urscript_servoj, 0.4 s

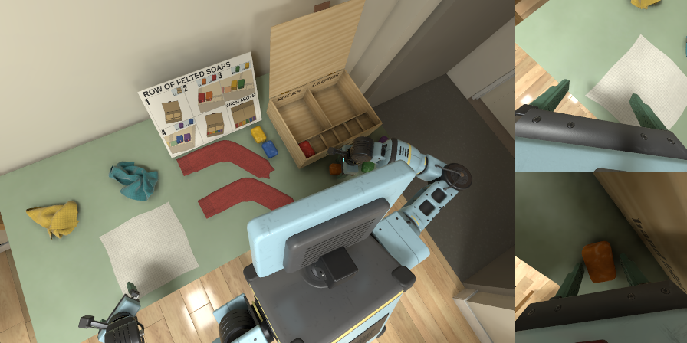R joints 110 87 -82 134 88 -88 -13, 351 -383 847, -1 0 -100, 86 -52 -1, 66. L joints 143 123 -93 139 -107 87 -136, 306 545 937, 44 25 -86, 50 -86 0, 110. Torso joints 341. Base. Camera 268 181 1868, 21 -23 -95, -49 -87 10
servoj([1.9155, 1.5267, -1.4239, 2.3313, 1.5322, -1.5418, -0.2235]) # right
rq_move(103) # right
servoj([2.5009, 2.1510, -1.6147, 2.4260, -1.8754, 1.5271, -2.3786]) # left
rq_move(0) # left
set_torso([0.341])
set_base([0.000, 0.000, 0.0000])

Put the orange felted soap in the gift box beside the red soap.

servoj([1.9148, 1.5269, -1.4229, 2.3294, 1.5364, -1.5409, -0.2260]) # right
rq_move(120) # right
servoj([2.5009, 2.1515, -1.6144, 2.4269, -1.8754, 1.5275, -2.3784]) # left
